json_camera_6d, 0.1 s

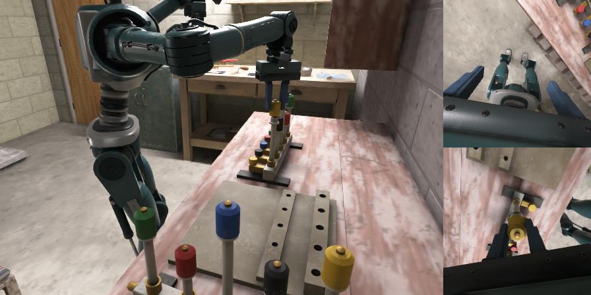R 150 -117 819, 0 91 40, -98 8 -18, 29. L -89 -407 1097, 0 92 40, 25 39 -89, 110. Base. Camera 458, 0 -92 -40
{"right": {"position": [0.150, -0.117, 0.819], "rotation": [0.191, 0.397, -0.898, -0.982, 0.076, -0.176], "gripper": 0.029}, "left": {"position": [-0.089, -0.407, 1.097], "rotation": [0.968, -0.104, 0.228, 0.250, 0.388, -0.887], "gripper": 0.110}, "base": [0.000, 0.000, 0.000]}

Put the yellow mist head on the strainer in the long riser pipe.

{"right": {"position": [0.150, -0.104, 0.825], "rotation": [0.191, 0.398, -0.897, -0.982, 0.078, -0.175], "gripper": 0.000}, "left": {"position": [-0.089, -0.408, 1.097], "rotation": [0.968, -0.104, 0.228, 0.250, 0.388, -0.887], "gripper": 0.110}, "base": [0.000, 0.000, 0.000]}
